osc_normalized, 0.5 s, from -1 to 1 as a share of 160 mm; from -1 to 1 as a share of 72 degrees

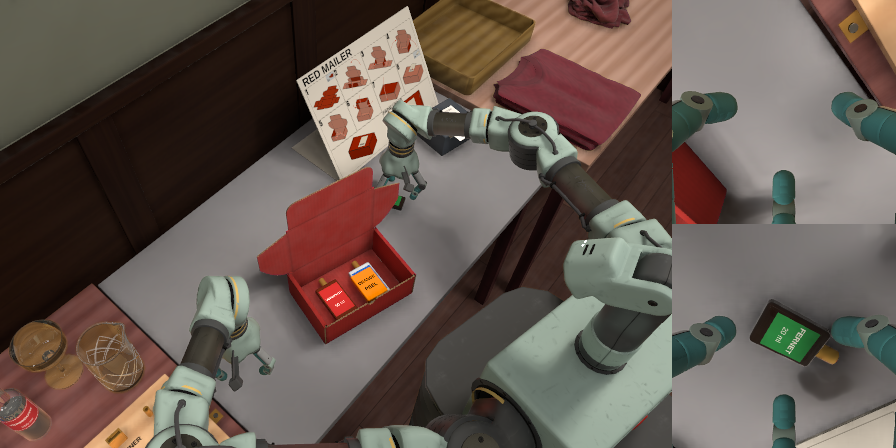R 641 -196 51, 0 0 -100, 84 55 0, 72, tips 0 -44 147, 38 22 146, -38 22 146. L 442 361 134, 0 0 -100, -3 100 0, 72, tips 0 44 147, 38 -22 147, -38 -22 147. Base. Camera -26 481 1185, 48 -35 -81, -59 -80 0

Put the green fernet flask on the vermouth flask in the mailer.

[0.003, -0.001, -0.182, 0.000, 0.000, 0.000, 0.03, 0.000, -0.005, 0.006, 0.014, 0.015, 0.007, -0.016, 0.007, 0.007, 0.000, 0.000, 0.000, 0.000, 0.000, 0.000, -0.02, 0.000, 0.000, 0.000, 0.000, 0.000, 0.000, 0.000, 0.000, 0.000, 0.000, 0.000, 0.000]
